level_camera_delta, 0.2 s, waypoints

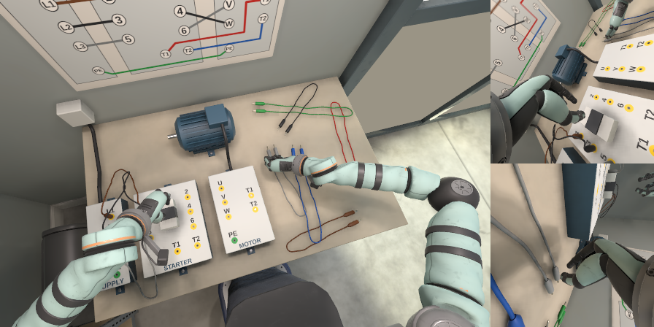R 136 746 287, -16 72 68, -97 0 -24, 5, tips 13 26 103, 13 51 104, 6 36 62. L -164 604 90, -1 100 0, -23 0 -97, 10, tips 13 -23 104, 13 -55 106, 6 -37 62. Base. Camera 781, 6 94 33, 100 -6 0

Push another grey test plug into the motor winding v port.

R500500500500500500505t499497501i499504501m500500500 L500500500500500500499t500500500i500500500m500500500
